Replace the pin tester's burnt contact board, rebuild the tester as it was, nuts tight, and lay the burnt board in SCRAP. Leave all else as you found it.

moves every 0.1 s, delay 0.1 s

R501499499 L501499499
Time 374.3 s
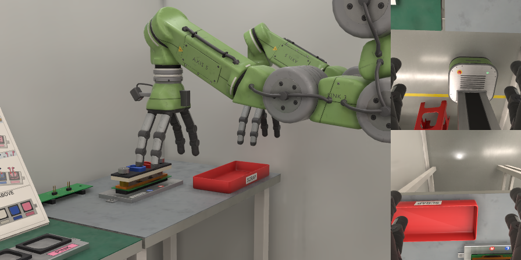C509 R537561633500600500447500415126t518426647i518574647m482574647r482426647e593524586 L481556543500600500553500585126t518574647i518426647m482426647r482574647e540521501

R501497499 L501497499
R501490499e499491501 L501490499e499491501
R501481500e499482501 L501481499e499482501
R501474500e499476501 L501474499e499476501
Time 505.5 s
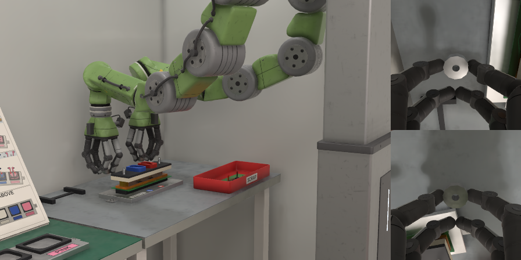C509 R458582677499600501566500575024t519480647i518520646m482507642r482492642e530526646 L431584644500600501583501444025t519520646i518479646m482492642r482507642e483528585

R525474465500472499500i502486495 L522474467499477499500
R525481465499472499500i502486495 L522477467499477499500
R522491469499476499500i502486495 L522482466499477499500
R518500476500481499500i502486495 L522486467499478499500
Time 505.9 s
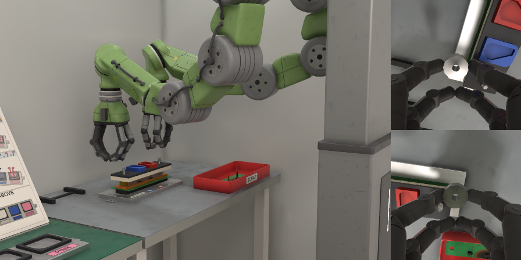C509 R469571663499600501533500594024t519480647i518520646m482507642r482492642e541525638 L440573630499600501596501473025t519520646i518479646m482492642r482507642e490533575

R511507485500488499500i502486495 L519496473499481499500
R505510493499494499500i502486495 L513505480499486499500
R502508498i502486495 L507510488499492500500
Ri502486495 L503510495499496500500
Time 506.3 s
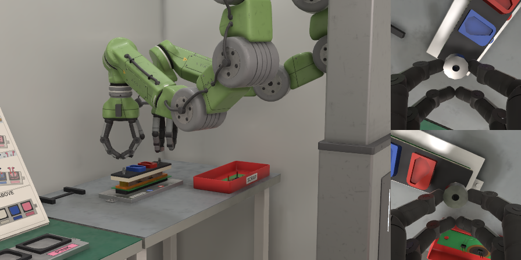C509 R474572656499600500514500599024t519480647i518520646m482507642r482492642e546525635 L447571619500600501600500500025t519520646i518479646m482492642r482507642e497535567

Ri502486495 L502507498
Ri503486495
Ri503486495
Ri503486495
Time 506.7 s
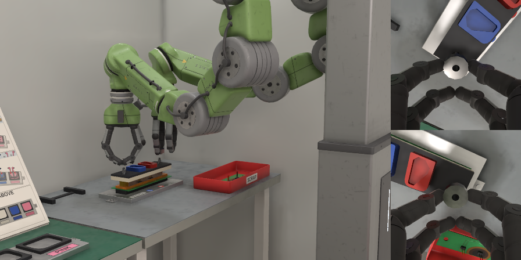C509 R473573656500600500514500599024t519480647i518520646m482507642r482492642e546526635 L448574618500600500600500503025t519520646i518479646m482492642r482507642e499537565

R501500499i503486495
R500503499t499511496i503486495 L500502501e500498500
R500506499i503486495 L500506501
R501508499i503486495 L501509501
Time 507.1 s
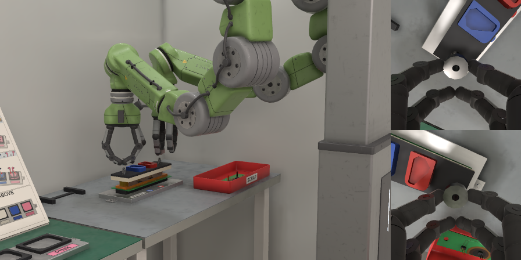C509 R474574656500600500514500599024t518480647i518520646m482507642r482492642e546526635 L448574618500600500600500503025t519520646i518479646m482492642r482507642e499537565

R501509500i503486495 L501509500
R501508500i503486495 L501508499
R501507499i503486495 L501507499
R501504499i503486495 L501504499
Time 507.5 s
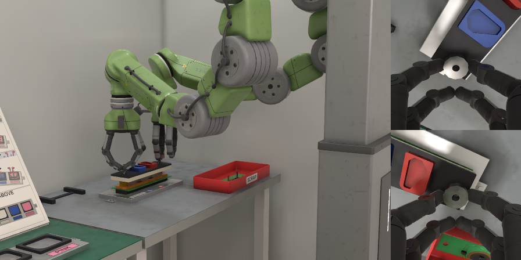C509 R473578656500600500514500599024t518480647i518520646m482507642r482492642e547527635 L448578619500600500600500503025t519520646i518479646m482492642r482507642e499538565

Ri503485495
Ri503485496
R501499499501500500500t500510496i503485495
Ri503485495
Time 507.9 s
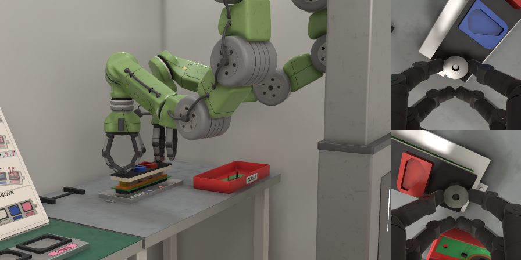C509 R473579656500600500514500599023t518481647i518520647m482507642r482492642e547528635 L448579619500600500600500503024t519520646i518479646m482492642r482507642e499539565

Ri503485495
Rt500507498i502489497 Lt500493498i500510497
Rt500502499i501496499 Lt500498499i500503499
Rt500499500i500501500m500501500r500499500 Lt500501500i500499500m500499500r500501500
Rt500499500i500501500m500502500r500498500 Lt500501500i500499500m500498500r500502500
Rt500499500i500502500m500503500r500497500 Lt500502500i500499500m500497500r500503500
Rt500498500i500502500 Lt500503500i500498500m500497500r500503500
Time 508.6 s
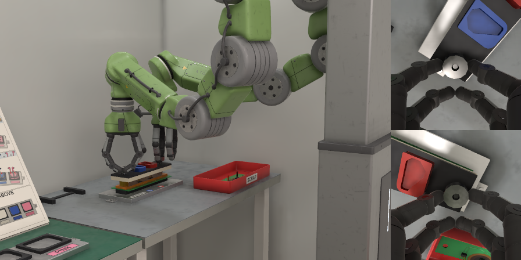C509 R474579656500600500514500599027t518479647i518522647m482508642r482491642e547528635 L448579618500600500600500503028t519521646i518477646m482491642r482508642e499539565

Rt500497500i500503500m500504501r500496501
Rt500498500 Lt500501500m500497501r500503501
Ri500500499m500509502r500493502 Li500501500m500492503r500509503
Rm500510503r500492503 Lm500491503r500510503
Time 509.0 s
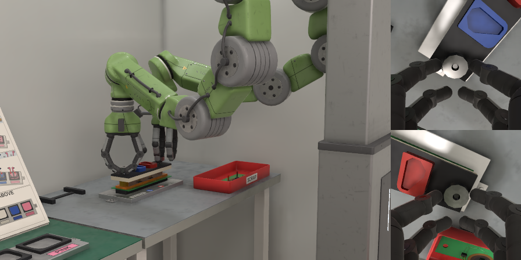C509 R474579656500600500514500599033t518477647i518525647m482512643r482487643e547528635 L448579618500600500600500503032t519523646i518475647m482487643r482511643e499539565

Rt501500500m500509503r500492503 Lm500492503r500509503
R497499500 L500499503m500495502r500506502
R494499501t501503500i500498500m500499501r500501501 L500499507t500498500i500502500m500500501r500500501
R491499501t500506499i500496500m500496500r500504500 L500498510t500496500i500505500m500504500r500496500
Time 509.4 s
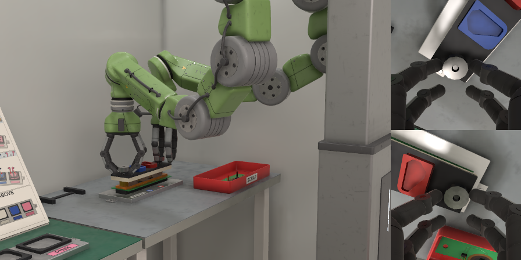C509 R473579656500600500514500599031t519477647i518524646m482522646r482478646e547528635 L448579619500600500600500503031t519523646i518476646m482478646r482522646e499539565

R491500501t500506500m500495500r500505500 L501498509t500496500
R494500501t500505500i500496500m500495500r500505500 L501499507t500496500i500505500m500505500r500496500
R497499500t500504500i500496500m500495500r500505500 Lt500496500i500505500m500504500r500496500
Rt500505500i500496500m500495500r500505500 L501499501t500496500i500505500m500504500r500496500
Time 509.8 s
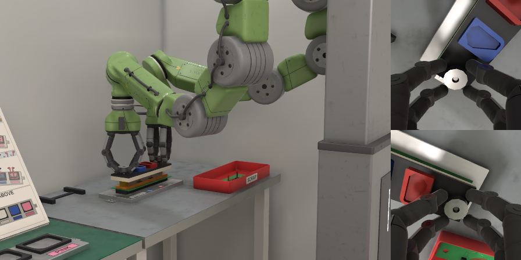C509 R469579657500600500514500599020t519484647i518519646m482516647r482484647e543527636 L448579623500600500600500503021t519518646i518482647m482483646r482517646e498538568

R501499499500504500500t500505500i500496500m500495500r500505500 L501498500501504500500t500496500i500505500m500504500r500496500
R502500500500525500500t500504500i500496500m500496500r500504500 L501499499500524500500t500496500i500505500m500504500r500496500
R501500500500547501500i500496500 L501500499500547500500t500496500i500505500m500504500r500496500
R500500500500559501500t500500499i500496500 L501500500500559500500t500499500i500502500m500502500r500499500
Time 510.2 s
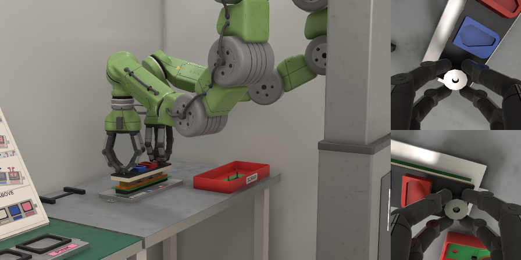C509 R469579657500600500537500593010t519488647i518515646m482511647r482489647e543528636 L448579623500600500598500481009t519513646i518487647m482488646r482512646e498538568

R501499499500561500500t500501500i500498500 L500499500500561500500t500497499i500507498m500506498r500494498
R501499500500562500500t500504499i500496499m500494498r500505498 L501499500500562500500t500494497i500511495m500511495r500489495
R501499500500562500500t500509497i500492496m500489495r500510496 L501499500500562500500t500491497i500514494m500513495r500487495
R501500499500562500500t500510496i500489495m500486494r500513494 L502499499500562500500
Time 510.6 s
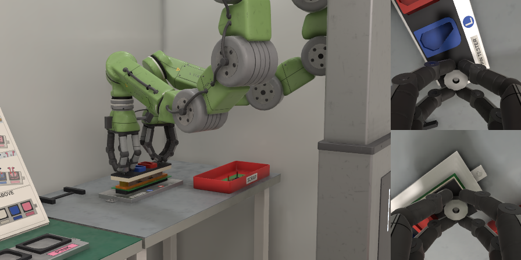C509 R469579657500600500595500532004t519490646i518511646m482509646r482492646e542531636 L448579623500600500548500412000t519509645i518492645m482493645r482508645e498535567

R501499499500562500500m500489495r500510495 L502499499500562500500r500490496
R501499499500561500500t499505498i500494498m500492497r500508497 L502499499500562500500t499495498m500510496r500489496
R501499499500562500500t499503499i500496499m500494498r500506498 L501499499500562500500m500509496r500490496e501490499
R501499499500562500500t499502499i500498499m500496498r500504498 L501499499500562500500t499496499i500508497m500508497r500491497
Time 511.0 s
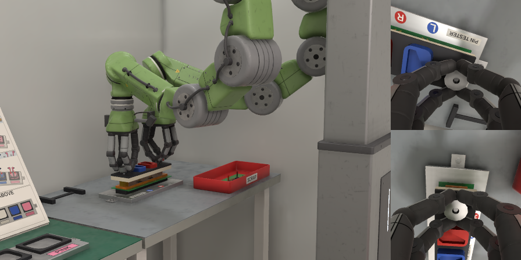C509 R469579657500600500585500447000t519493645i518508645m482507645r482494645e542534636 L448579623500600500462500408000t519507645i518493645m482494645r482507645e498533567

R501499499500562500500t499501499i500499500m500497499r500502499 L501499499501562500500t500497499i500507497m500506497r500493497
R501499500500562500500i500501500m500498499r500501499 L501499499501562500500t500498499i500505498m500504498r500494498
R501499500500562500500t500501500m500499500r500501500 L501499499500562501500t500499500i500503499m500503499r500496499
R501499499500562500500m500498499r500502499 L501499499500562501500t499500500i500502499m500502499r500497499
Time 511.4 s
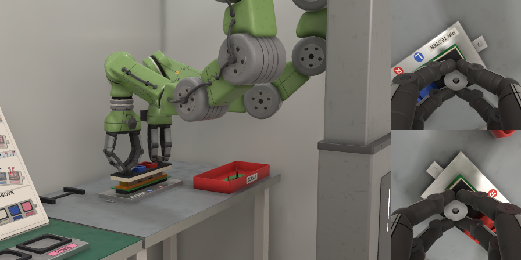C509 R469579657500600500512500401001t519492646i518509645m482507646r482493645e541537637 L448579623501600500404501471000t519507645i518493646m482493646r482508646e499529566

R501499499500562500500t500503499i500496499m500495498r500505498 L501499500500562500500i500502499m500501499r500498499
R501499499500562500500i500498499m500496498r500504498 L501500499500562500500t499501501i500501500r500499500e500489500
R502499499500562500500t499501499i500499500m500498499r500502499 L501500499500562500500i500501500m500500499
R502499499500562500500i500501501r500501500 L501499499500561501500m500500501
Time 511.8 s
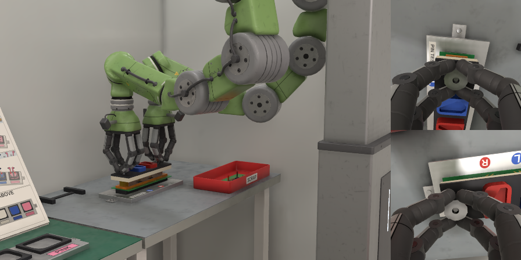C509 R469579657500600500431500428000t519492646i518509645m482507646r482493645e540539637 L448579623500600500417500556000t519508646i518492646m482493645r482508646e499525566

R501499499500562500500t499500500m500499500 L501499500501561500500
R501499499500562501500 L501500500501562500500i500501500r500500499
R501499499500562501500t500501500 L501500499500562500500
R501499499500561500500t500501500 L501500499500562501500t500501500i500501500r500501500
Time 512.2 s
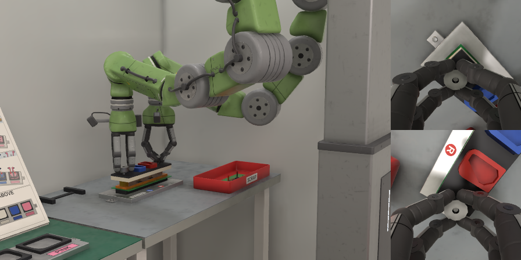C509 R469579657499600501400499509002t519492646i518509646m482508646r482493646e540541637 L448579623500600500491500600000t519508646i518491646m482492646r482508646e499522566

R501500499499561500500i500501500r500499500 L501500500500562500500m500499500
R501500499500562500500t500498500i500502500m500501500r500498500 L501500500500562500500t500503500i500498500m500497500r500501501
R501499499500558500500t500495500i500505501m500505500r500494501 L501500500501558500500t499506501i500495500m500494500r500505501
R501499499500537500500t499493500i500506501m500507500r500491501 L501500499501537500500t499507500i500494500m500492500r500506500
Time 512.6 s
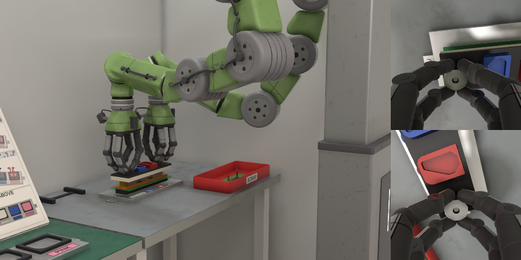C509 R469579657500600500443500582003t519491646i518510645m482509646r482492646e539543637 L448579623500600500571500571003t519510646i518490647m482492646r482510646e499519566

R501499500500515501500t499494500i500506501m500507500r500492501 L500499499500515500500t500506500i500494500r500506500
R501500500r500494501 Lt500503500m500494501
R501500500500500500500r500498500 L501499500i500498500m500498500
hold
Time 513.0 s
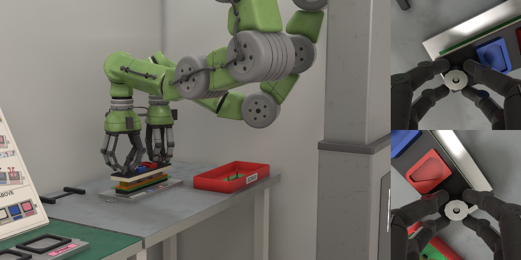C509 R469579657500600500463500593016t518484646i518516647m482516646r482484647e539543637 L448579623500600500585500553016t518516646i518484646m482484646r482516646e499517565

hold
R500499499500475500500i500499500e498500500 L501499499500475500500e499500500
R500499499500451500500 L501499499500451500500
R501499499500439500500 L501500500500439500500
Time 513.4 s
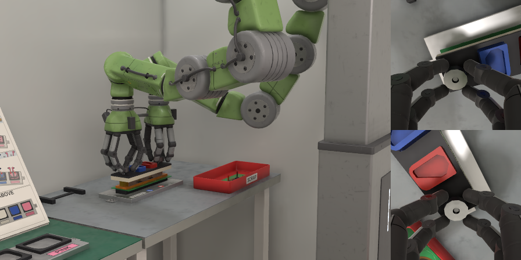C509 R469579657500600500443500582016t518484646i518516647m482516646r482484647e539543637 L448579623500600500571500571017t518516647i518484646m482484646r482516646e500517565

R502499500500438500500 L500499500500438500500
R501499500500438500500 L501499499500438500500
R501499500500438500500 L501499499500439500500
R501499499500438500500 L501500500500439500500
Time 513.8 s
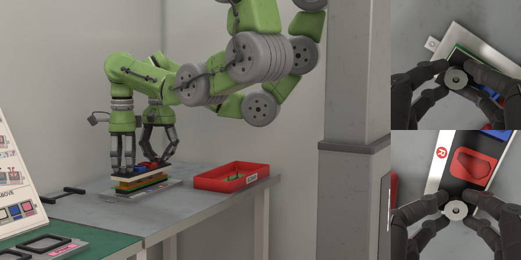C509 R469579657500600500400500508016t518484646i518516647m482516646r482484647e539542637 L448579623500600500491500600017t518516647i518484647m482484646r482516646e499521565

R501499499501438500500 L501500500500438500500
R501499499501438500500 L501500500499438500500
R501500500500439500500 L501499499499438500500
R501500500500439500500 L501499500500438500500
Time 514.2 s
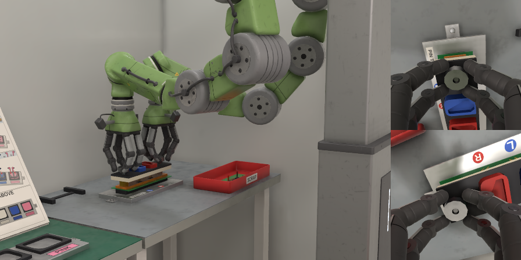C509 R469579657500600501431500428016t518484646i518516647m482516646r482484647e540541637 L448579623500600500417500556017t518516647i518484647m482484646r482516646e499525566

R501499500500438500500 L500499499500438500500
R501499499500438500500e500497500 L500499500500438500500e498504501
R500499499500438500500 L501499499500438500500
R501500499501438500500 L501499500500439500500
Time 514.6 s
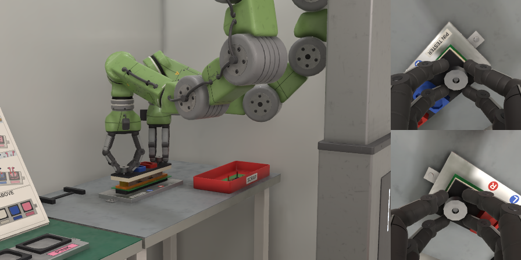C509 R469579657500600500512500401016t518484646i518516647m482516646r482484647e540539637 L448579623500600500404500471017t518516647i518484647m482484646r482516646e499528566

R501499500501438500500 L501499500500439500500
R501499500500438500500 L501500499500438500500
R501499500500439500500 L501500499500438500500
R501499499500439500500 L501500499500438500500
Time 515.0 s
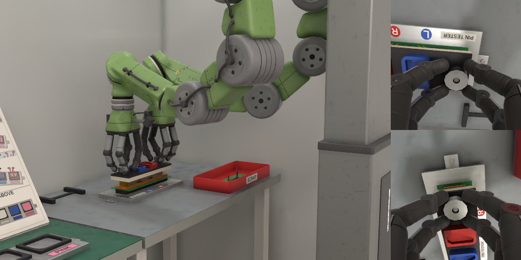C509 R469579657500600500585500447016t518484646i518516647m482516646r482484647e541537637 L448579623500600500462500408017t518516647i518484647m482484646r482516646e499531567

R501499499500438500500 L500499500500438500500
R501500499500438500500 L501499500500439500500
R501499500500439500500 L501499500501439500500
R501499500500439500500 L501499499501438500500
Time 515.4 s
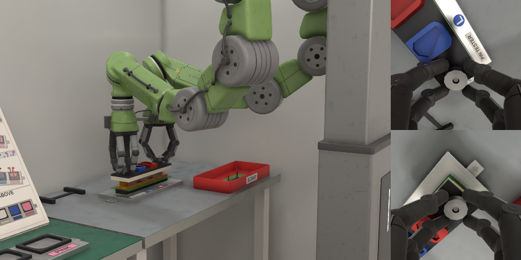C509 R469579657500600500595500532016t518484646i518516647m482516646r482484647e542534636 L448579623500600500548500412017t518516647i518484647m482484646r482516646e498535567

R501499500500438501500t500502500i500497500m500498500r500503500 L500499499500438500500t500497500i500503500m500502500r500498500
R501500499500438500500t500504500i500495500m500496500r500505500 L501499499500438500500t500495500i500505500m500504500r500495500
R501499499500442500500i500495500r500505500 L501500500500443500500t500495500
R501499499500463500500t500504500m500496500r500504500 L501500500500463500500t500496500i500504500m500504500r500495500
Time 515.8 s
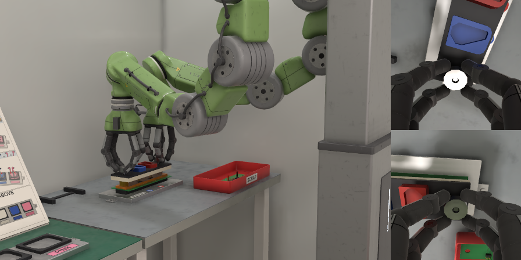C509 R469579657500600500536500593010t518487646i518513647m482514646r482487647e542530636 L448579623500600500598500481010t518513647i518487647m482486646r482513647e498538568

R501499500500485500500t500501500i500497499m500498500r500503499 Lt500499499i500503499m500502499r500498499
Rt500504498i500491496m500493497r500507497 L501499499t500495498i500508497m500508497r500492497
Rt500505498r500507497 L501499499500500500500t500494497i500510496m500510496r500490496
R501500499500505501500m500494498 L501499499500504500500t500495498i500507497m500507497r500492497
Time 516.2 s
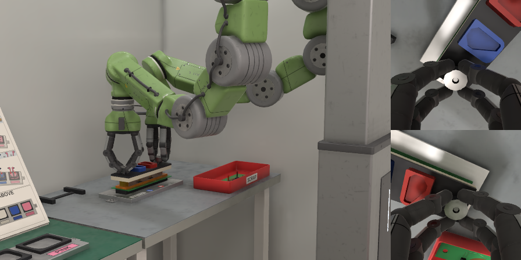C509 R469579657500600500514500599004t518489646i518509646m482510645r482492645e542529636 L448579623500600500600500503001t518509645i518491645m482490645r482509646e497539568

R501499499500525501500i500492498m500495499r500506498 L501499499500525500500i500506497m500506498
R501499499500547500500t500504499i500492498r500506498 L501499499500547500500t500496499
R501499499500559500500i500492497m500494498r500506498 L501499500500559500500i500507497r500494497
R501499499500561500500t500506498i500492496m500492497r500508497 L501499500500561500500t500495499i500508497m500507498r500492497
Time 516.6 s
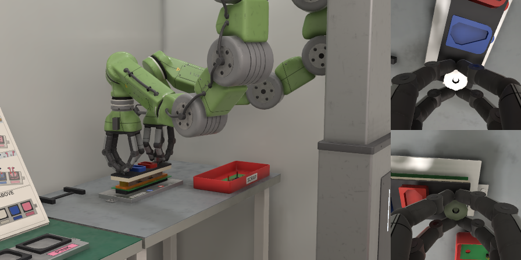C509 R469579657500600500555500583000t518491645i518506646m482508645r482494645e542530636 L448579623500600500592500460000t519507645i518492645m482492645r482508645e497538568

R501499499500562500500t500507497i500491495m500491496r500509496 L501499500501562500500t500494498i500510496m500508497r500490496
R501499499500562500500t500506498i500491496 L501499500501562500500i500511496m500509496
R501499499500562500500t500504498i500494497m500494497r500506497 L502499499500562500500t499496498i500508497m500506498r500492497
R501499499500562500500t500503499i500495498m500496499r500504499 L502499499500562501500t499498499i500505498m500504499r500495498
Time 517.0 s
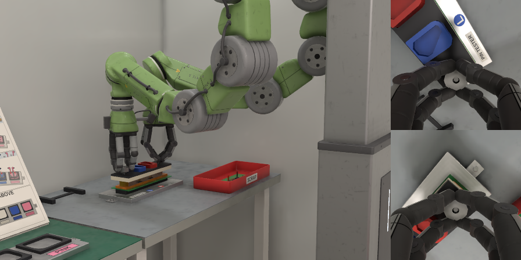C509 R469579657500600500599500510000t519492645i518506645m482507645r482495645e542534636 L448579623500600501527500404000t519506645i518493645m482493645r482507645e498536567

R501499499500562500500t500502499i500497498m500498499r500502499 L501499499500562500500t499500500i500503499m500502500r500496499
R501499499500562500500t499501500i500498500m500499500r500501500 L501499499500562500500t500501500i500502499m500501499r500498499
R501500499500561500500i500499500m500499500r500501500 L501500499500561500500i500501500m500501500r500498500
R501500499500561500500t499500500m500500501r500501500 L501500499500561501500t500501500i500501500m500499500r500499500
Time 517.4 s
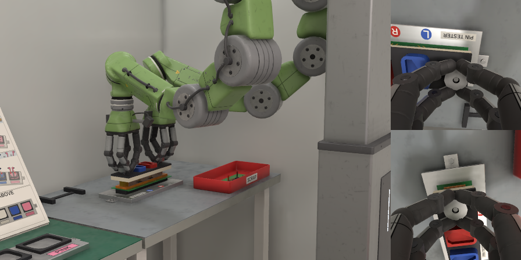C509 R469579657500600500570500429000t519492646i518507646m482507645r482493645e541536636 L448579623500600500442500418000t519507645i518493646m482493645r482508646e498533567

R501500499500562500500i500500499r500500499 L501500499500562500500i500501500
R501500500500562500500i500501500r500499500e498504501 L501500499500562500500i500501500r500499500e501483499
R501500500500562500500m500501500 L501500499500562500500t499501501i500500499
R501500500500561500500 L501500500500562501500i500499500
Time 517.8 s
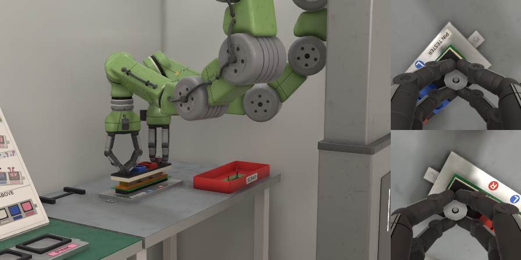C509 R469579657500600500490500401000t518491646i518507646m482508646r482492645e540539637 L448579623501600500400501493000t519508646i518492646m482492645r482509646e499529566

R501500499500562500500 L501500500500562501500m500499501
R501500499500562500500 L501500499500561500500r500500499
R501500499500562500500i500499500m500499500r500501500 L501500499500562500500
R501500499499562501500t500501500 L501500499501562500500
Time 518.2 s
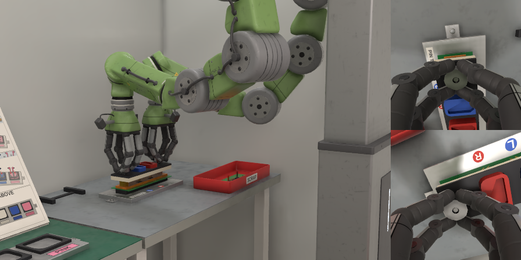C509 R469579657500600501417500445000t518492646i518507646m482508646r482493645e540540637 L448579623500600500431500572001t519508646i518491646m482492646r482509646e499524566

R501500499500562501500 L501500500501562500500
R502500499500562500500 L501500500500562500500r500499500
R501500499499562500500i500500499r500499500 L501500500500562500500
R501500499499562500500t500499500i500500499m500500499 L501500499500562500500m500499500
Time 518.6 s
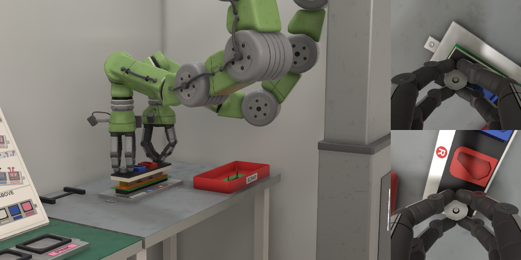C509 R469579657500600501405500530000t519492646i518507646m482509646r482493645e539542637 L448579623500600500513500599001t519508646i518491646m482492646r482509646e499521566

R501500499500562500500t500498501i500502501m500501500r500497501 L501500499500562500500t500503500i500499500m500497500r500502500e500489500
R501500499500558500500t500495501i500505501m500505500r500494501 L501500500501558500500t500506500i500496500m500495500r500505500
R501499499500537500500t500493501i500508501m500507501r500491502 L501499499501537500500t500507501i500494501m500493501r500507501
Ri500508501r500492501 Lt500506501i500494501m500493501
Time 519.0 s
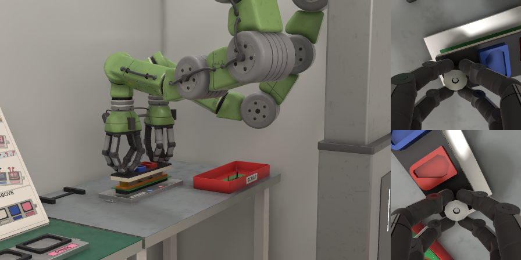C509 R469580657500600500458500591005t519489647i518510646m482511646r482490646e539543637 L448579623501600500582499557008t519512646i518488646m482489646r482512646e499517566

Ri500507501m500505501 L500499500500502501500m500495501
Rm500502500r500498500 Lt500501500i500498500m500498500
R501499500500496501500i500501500 L501499500500496500500
R501499500500476501500i500499500 L501499499500475500500
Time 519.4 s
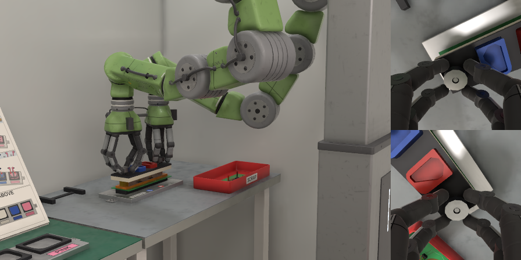C509 R469579657500600500462500593017t519484647i518517647m482516647r482484647e539543637 L448579623500600500585500553016t519516647i518484647m482484646r482516647e500517565

R501499500500453500500 L501499499500453500500
R501500499501441500500 L501500500500441500500
R500499499501439500500 L501500500500439500500
R501499500500438500500 L501500499500438500500
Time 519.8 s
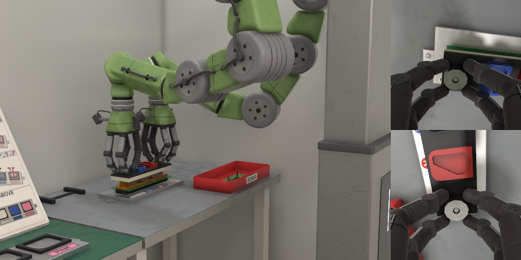C509 R469580657499600501414499550016t519484647i518516647m482516646r482484647e539543637 L448579623500600500534500594016t519516647i518484647m482484646r482516647e500519565

R501499500500438500500 L501499499500438500500
R501500500500438500500 L500499500500438500500
R501499499500438500500 L501499500500438500500
R501499499500438500500e500498500 L501499500500438500500e499505502
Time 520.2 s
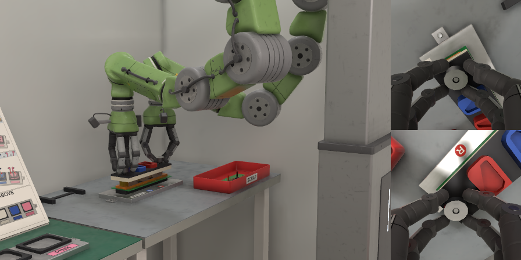C509 R469580657500600500406500465016t519484647i518516647m482516646r482484647e540542637 L448579623500600500449500586016t519516647i518484647m482484646r482516647e499523565

R501499499501438500500 L501499499500438500500
R501499500501438500500 L501500499500438500500
R501499500500439500500 L501500499500439499500
R501500500500438500500 L501499500500438499500
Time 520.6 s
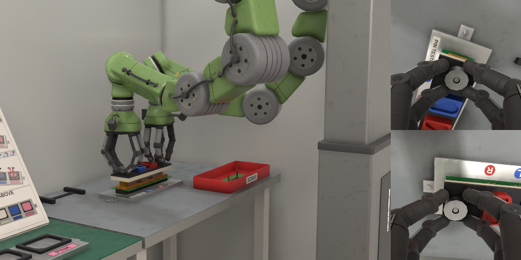C509 R469579657499600500468500405016t519484647i518516647m482516646r482484647e540541637 L448579623500600500401500515016t519516647i518484647m482484646r482516647e499526566

R500500499500438500500 L500499500500438500500
R501499499501438500500 L501500500500438500500
R501499500501438500500 L501499500500439500500
R501499499500438500500 L501499499500438500500
